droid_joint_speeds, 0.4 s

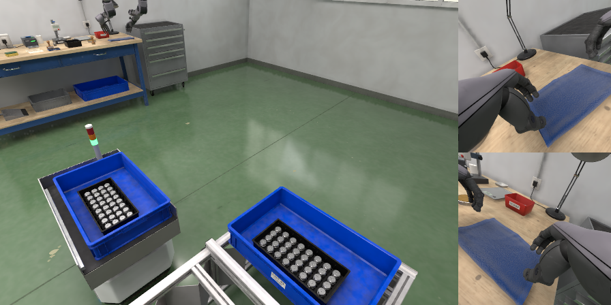R joints 5 -9 79 21 -49 -19, 500 -115 486, -1 31 -95, 97 24 7, 40, tips 15 19 124, 23 74 125, 5 75 125, -13 74 122, -34 75 109. L joints 5 -8 79 21 -49 -19, 499 117 485, 0 -30 -95, -97 23 -7, 41, tips 15 -19 124, 23 -75 126, 5 -75 126, -13 -75 121, -34 -75 109. Torso joints 767. Base. Camera -3012 1079 1046, 65 -51 -56, -62 -78 0

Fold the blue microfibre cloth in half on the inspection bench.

[0.00, 0.00, 0.00, 0.00, 0.00, 0.00, 0.58, 0.000, 0.000, 0.000, 0.000, 0.000, 0.000, 0.000, 0.000, 0.000, 0.000, 0.000, 0.000, 0.000, 0.000, 0.000, 0.16, -0.02, -0.25, -0.06, 0.07, 0.02, 0.26, 0.000, 0.035, 0.000, 0.004, -0.035, 0.000, 0.000, -0.035, 0.000, -0.004, -0.035, 0.000, -0.007, -0.030, -0.001, 0.000, 0.000, 0.000, 0.000]
